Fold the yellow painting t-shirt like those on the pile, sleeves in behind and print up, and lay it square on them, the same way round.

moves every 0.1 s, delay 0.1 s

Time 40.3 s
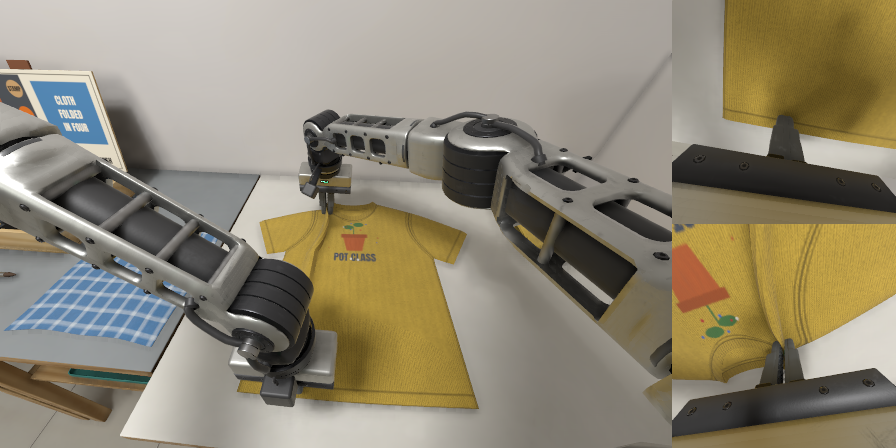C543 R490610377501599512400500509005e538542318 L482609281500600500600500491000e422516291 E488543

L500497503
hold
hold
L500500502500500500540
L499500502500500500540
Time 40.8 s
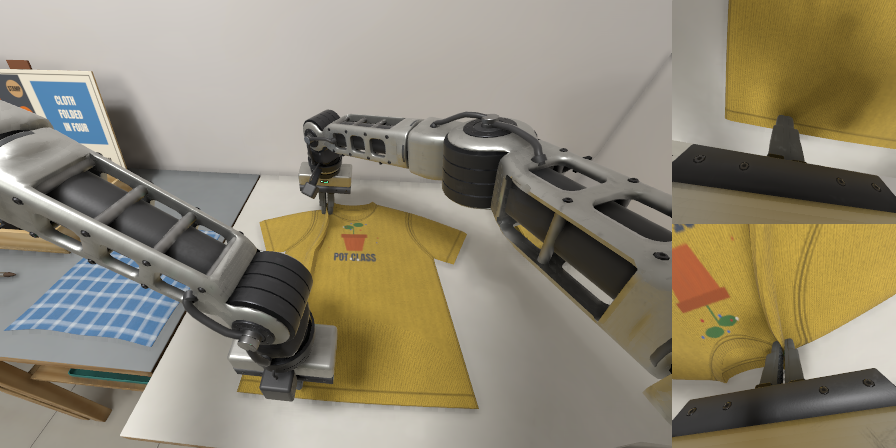C543 R490610377501599512400500509005e538542318 L482608282500600500600500491000e421515290 E488543

L499501502500500500540
L500502501
L500503500
L500505500
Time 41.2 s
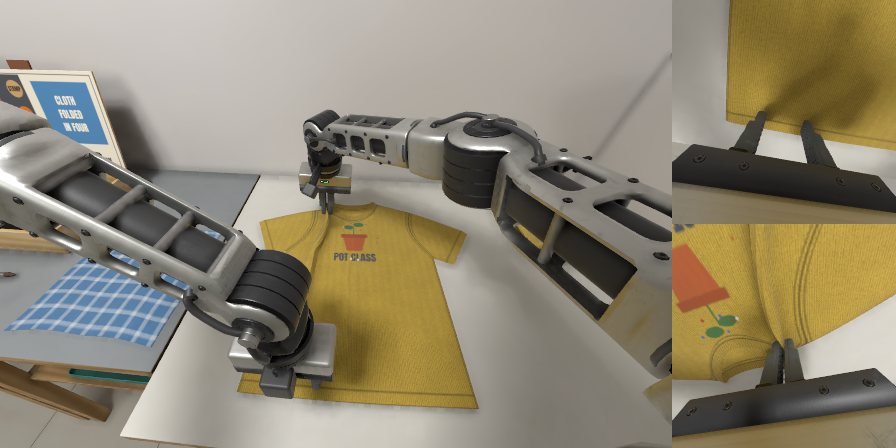C543 R490610377501599512400500509005e538542318 L482608282500600500600500491049e421515290 E488543

hold
hold
hold
hold
L500502500
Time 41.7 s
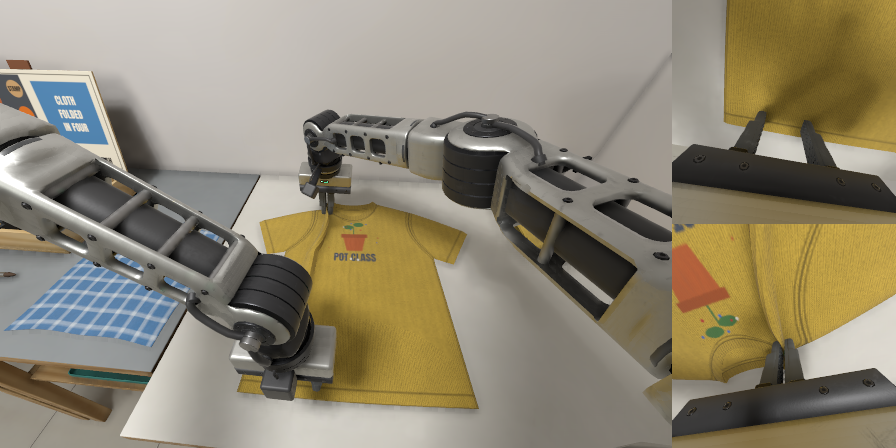C543 R490610377501599512400500509005e538542318 L482609282500600500600500491049e421516290 E488543

L500503500
L500503501
L500503501
hold
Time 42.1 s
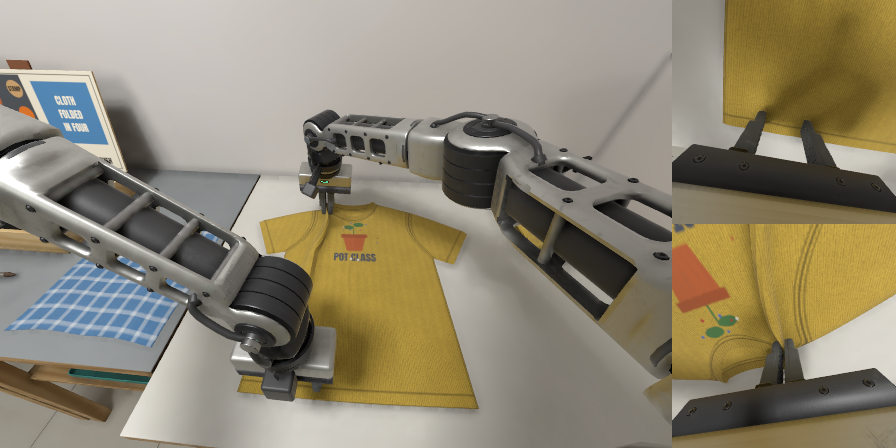C543 R490610377501599512400500509005e538542318 L482610282500600500600500491049e421517291 E488543

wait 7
L500502501500500500497
hold
hold
L500502500500500500497
hold
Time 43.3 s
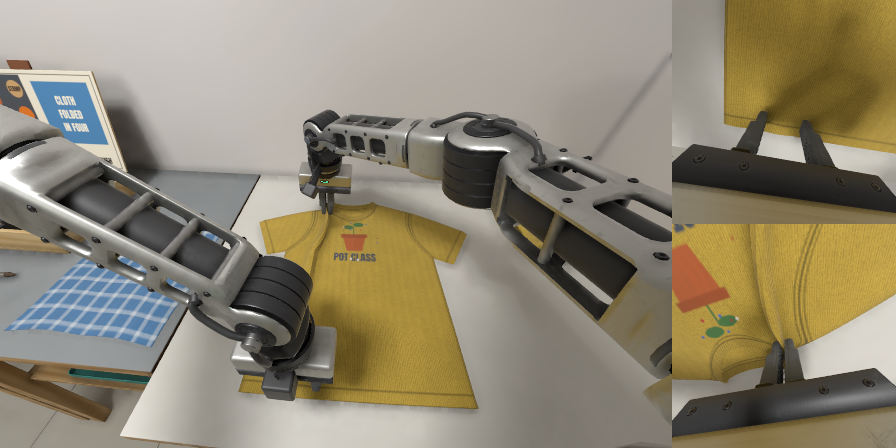C543 R490610377501599512400500509005e538542318 L482610282500600500600500491046e421517291 E488543

L499502500500500500497
hold
L499503500499500500497
hold
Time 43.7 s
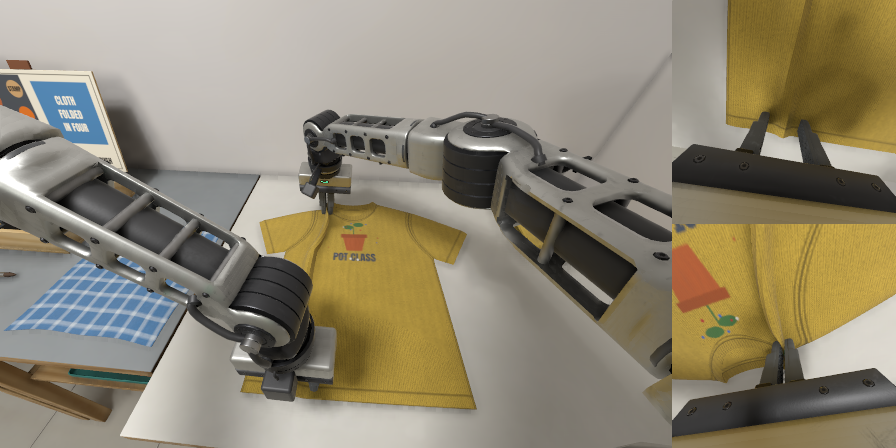C543 R490610377501599512400500509005e538542318 L482610282500600500600500491041e421517291 E488543

L500502500500500500497
hold
L500502500500500500497
hold
